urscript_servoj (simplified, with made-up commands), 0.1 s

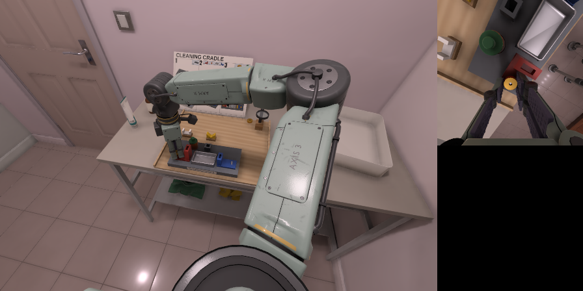R joints 17 110 -99 106 -73 76 141, 621 283 55, 0 0 -100, -83 -56 0, 23. Torso joints 548. Camera 232 21 570, 65 18 -74, 26 -96 0
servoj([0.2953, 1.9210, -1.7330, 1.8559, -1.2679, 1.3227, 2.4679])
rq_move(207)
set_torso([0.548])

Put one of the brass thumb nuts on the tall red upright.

servoj([0.2932, 1.9273, -1.7395, 1.8526, -1.2622, 1.3162, 2.5331])
rq_move(213)
